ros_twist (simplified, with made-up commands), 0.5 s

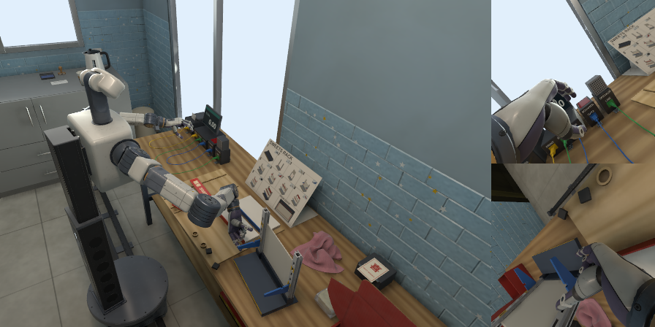R 365 -568 110, -1 -99 -13, -34 12 -93, 72, tips 15 -13 123, 15 106 124, 7 44 74, -10 40 66, -22 39 59. L 589 239 191, 52 -31 -79, -73 31 -61, 64, tips 15 -7 124, 24 -86 126, 6 -87 125, -10 -40 66, -22 -39 60. Base. Camera -315 -1251 1176, 57 60 -57, 75 -66 6

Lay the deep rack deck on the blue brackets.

right_twist: {linear: {x: 0.015, y: 0.048, z: 0.010}, angular: {x: 0.22, y: -0.35, z: -0.43}}
right_gripper: {position: 0.072}
right_thumb: {thumb_x: 0.000, thumb_y: 0.000, thumb_z: 0.000}
right_index: {index_x: 0.000, index_y: 0.000, index_z: 0.000}
right_middle: {middle_x: 0.000, middle_y: 0.000, middle_z: 0.000}
right_ring: {ring_x: 0.000, ring_y: 0.000, ring_z: 0.000}
right_little: {little_x: 0.000, little_y: 0.000, little_z: 0.000}
left_twist: {linear: {x: 0.000, y: 0.000, z: 0.000}, angular: {x: 0.00, y: 0.00, z: 0.00}}
left_gripper: {position: 0.064}
left_thumb: {thumb_x: 0.000, thumb_y: 0.000, thumb_z: 0.000}
left_index: {index_x: 0.000, index_y: 0.000, index_z: 0.000}
left_middle: {middle_x: 0.000, middle_y: 0.000, middle_z: 0.000}
left_ring: {ring_x: 0.000, ring_y: 0.000, ring_z: 0.000}
left_little: {little_x: 0.000, little_y: 0.000, little_z: 0.000}
cmd_vel: {linear: {x: 0.000, y: 0.000}, angular: {z: 0.000}}
